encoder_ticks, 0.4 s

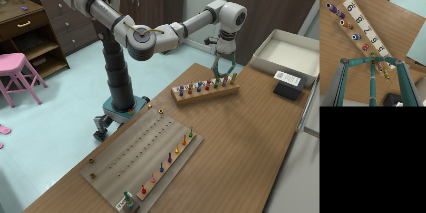R joints 66 13 -69 81 63 -98 -6, 637 7 125, 1 2 -100, 39 92 3, 12, tips 0 -10 198, 10 8 199, -13 8 198. Torso joints 396. Base. Camera 724 -790 724, -31 60 -74, 89 45 -1
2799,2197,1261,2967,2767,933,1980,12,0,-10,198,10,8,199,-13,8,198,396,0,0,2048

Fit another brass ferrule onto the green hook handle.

2795,2195,1258,2960,2764,939,1977,1,-1,-1,195,-11,0,190,9,-1,190,396,0,0,2048
